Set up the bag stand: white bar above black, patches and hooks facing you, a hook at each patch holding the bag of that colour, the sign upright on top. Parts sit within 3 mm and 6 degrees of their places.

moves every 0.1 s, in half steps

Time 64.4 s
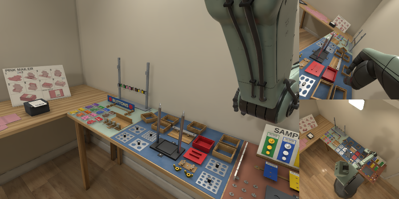C521 R607573417487598513432481571002t520541648i522571650m508552590r487548580e571529340

R564506462499500506500
R541504475498500504500
R520502488
hold
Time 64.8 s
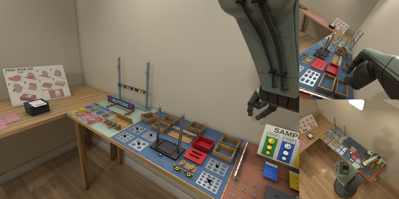C521 R617574411483598512433479571002t520541648i522571650m508552590r487548580e579522339

hold
hold
hold
hold
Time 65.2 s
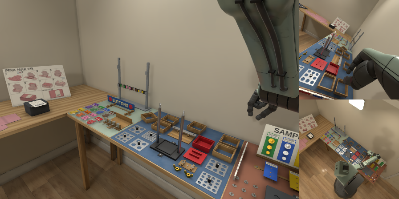C521 R617574411483598512433480571002t520541648i522571650m508552590r487548580e579522339

R498502499
R498510499e500512500
R500522500e500524500
R500534500e500536500
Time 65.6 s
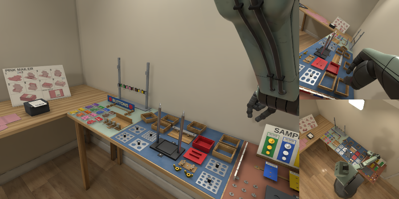C521 R617577411483598512433480571002t520541648i522571650m508552590r487548580e579525339

R500542500e500540500
R500550500e500540500
R500548500e500538500
R500542500e500538500
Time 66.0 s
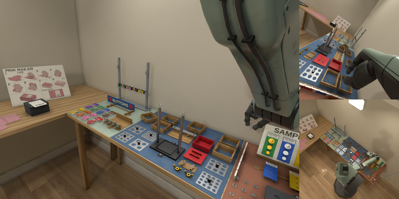C521 R617586411483598512433480571002t520541648i522571650m508552590r487548580e579534339

R500538500e500540500
R500538500e500542500
R500540500e500542500
R498540499e500542500
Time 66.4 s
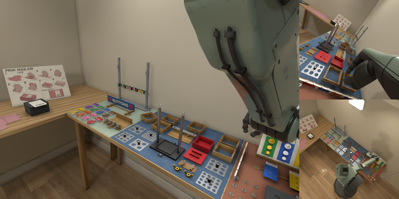C521 R617597411483598512433480571002t520541648i522571650m508552590r487548580e579543339

R498538499e498540499
R500538500e500538500
R500538500e500540500
R500540500e500542500
